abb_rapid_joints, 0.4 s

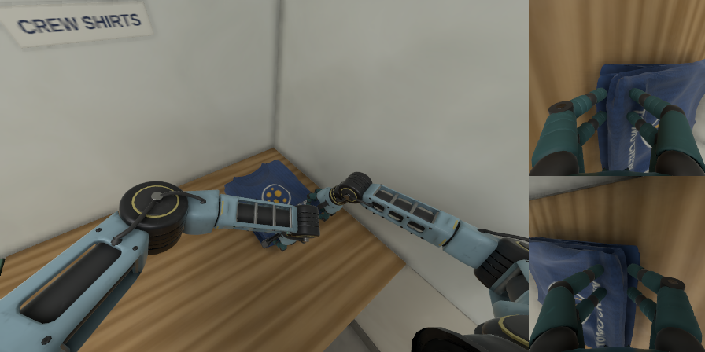R joints 32 59 -50 103 -123 59 10, 517 -266 69, 38 19 -91, -81 -41 -43, 30, tips 18 -24 131, 19 22 131, -19 22 131, -19 -23 131. L joints 81 -15 -114 74 -116 80 124, 434 -98 70, 38 19 -91, 81 40 43, 29, tips 19 24 131, 19 -21 131, -19 -22 131, -19 22 130. Torso joints 756. Base. Camera 134 -14 658, 69 -10 -71, -14 -99 0
T_ROB_R: MoveAbsJ [31.9,58.7,-49.7,102.7,-123.4,58.8,10.2], vmax, fine, tool0;
T_ROB_R: g_MoveTo 30.0;
T_ROB_R: Set_thumb [18.4,-24.4,131.1];
T_ROB_R: Set_index [18.6,21.8,130.9];
T_ROB_R: Set_middle [-18.6,22.4,130.8];
T_ROB_R: Set_ring [-18.6,-22.9,130.8];
T_ROB_L: MoveAbsJ [80.8,-14.8,-114.0,73.6,-115.6,79.7,124.0], vmax, fine, tool0;
T_ROB_L: g_MoveTo 28.7;
T_ROB_L: Set_thumb [18.5,23.7,130.8];
T_ROB_L: Set_index [18.6,-21.3,130.5];
T_ROB_L: Set_middle [-18.6,-21.8,130.8];
T_ROB_L: Set_ring [-18.6,22.2,130.5];
Set_torso [755.6];
Set_base [0.0,0.0,0.0];

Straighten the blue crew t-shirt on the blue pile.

T_ROB_R: MoveAbsJ [32.8,60.2,-50.0,104.4,-121.4,64.4,10.5], vmax, fine, tool0;
T_ROB_R: g_MoveTo 29.4;
T_ROB_R: Set_thumb [18.4,-24.9,131.3];
T_ROB_R: Set_index [18.6,22.3,131.0];
T_ROB_R: Set_middle [-18.6,22.0,130.9];
T_ROB_R: Set_ring [-18.6,-22.5,130.9];
T_ROB_L: MoveAbsJ [80.3,-13.7,-111.4,75.4,-112.9,79.4,123.2], vmax, fine, tool0;
T_ROB_L: g_MoveTo 28.5;
T_ROB_L: Set_thumb [18.5,23.1,131.2];
T_ROB_L: Set_index [18.6,-21.1,130.5];
T_ROB_L: Set_middle [-18.6,-21.8,130.9];
T_ROB_L: Set_ring [-18.6,22.0,130.4];
Set_base [0.1,-0.1,0.0];
